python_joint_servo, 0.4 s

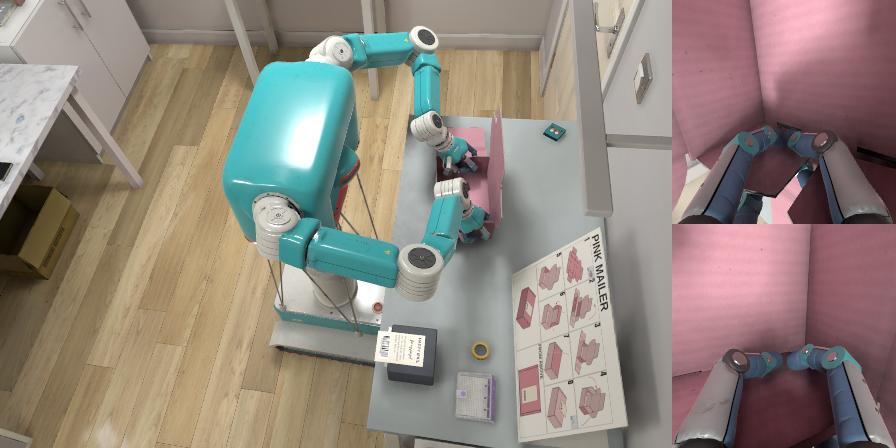R joints 85 27 -90 96 -121 69 -47, 487 -27 830, 39 7 -92, 73 -63 27, 11, tips 0 -11 122, 13 0 118, 0 13 122, -14 0 119. L joints 50 52 -69 127 -158 84 -47, 449 197 825, 63 1 -77, -52 -73 -44, 1, tips 0 7 122, 7 0 123, 0 -8 122, -8 0 122. Torso joints 414. Base. Camera 425 -821 2160, -21 49 -85, 97 21 -12
right.servo_j([1.477, 0.479, -1.576, 1.684, -2.114, 1.196, -0.814])
right.gripper.move(0.011)
right.move_thumb(0.000, -0.011, 0.122)
right.move_index(0.013, 0.000, 0.118)
right.move_middle(0.000, 0.013, 0.122)
right.move_ring(-0.014, 0.000, 0.119)
left.servo_j([0.865, 0.903, -1.211, 2.221, -2.763, 1.472, -0.820])
left.gripper.move(0.001)
left.move_thumb(0.000, 0.007, 0.122)
left.move_index(0.007, 0.000, 0.123)
left.move_middle(0.000, -0.008, 0.122)
left.move_ring(-0.008, 0.000, 0.122)
torso.move(0.414)
base.move(0.000, 0.000, 0.000)

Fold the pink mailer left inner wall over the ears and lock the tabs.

right.servo_j([1.477, 0.480, -1.577, 1.685, -2.113, 1.193, -0.821])
right.gripper.move(0.000)
right.move_thumb(0.000, 0.007, 0.110)
right.move_index(-0.003, 0.000, 0.108)
right.move_middle(0.000, -0.016, 0.101)
right.move_ring(0.003, 0.000, 0.108)
left.servo_j([0.886, 0.886, -1.199, 2.196, -2.703, 1.481, -0.837])
left.gripper.move(0.003)
left.move_thumb(0.000, 0.009, 0.122)
left.move_index(0.008, 0.000, 0.123)
left.move_middle(0.000, -0.010, 0.122)
left.move_ring(-0.009, 0.000, 0.122)
